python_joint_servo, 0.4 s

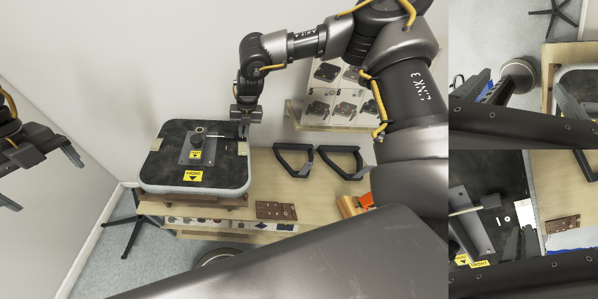R joints 115 25 -117 103 -69 19 4, 527 -206 333, 0 0 -100, -32 -95 0, 10. L joints 146 37 -129 130 -72 38 -135, 379 313 453, -11 13 -99, 81 -56 -17, 110. Torso joints 811. Base. Head -15 50. Camera 125 -20 752, 62 -17 -77, -26 -97 0
right.servo_j([2.009, 0.438, -2.048, 1.800, -1.211, 0.323, 0.076])
right.gripper.move(0.010)
left.servo_j([2.554, 0.645, -2.259, 2.267, -1.250, 0.658, -2.355])
left.gripper.move(0.110)
torso.move(0.811)
base.move(0.000, 0.000, 0.000)
head.move(-0.262, 0.872)

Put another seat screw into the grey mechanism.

right.servo_j([1.959, 0.186, -2.102, 1.357, -1.204, 0.464, -0.093])
right.gripper.move(0.000)
left.servo_j([2.554, 0.646, -2.259, 2.268, -1.249, 0.659, -2.355])
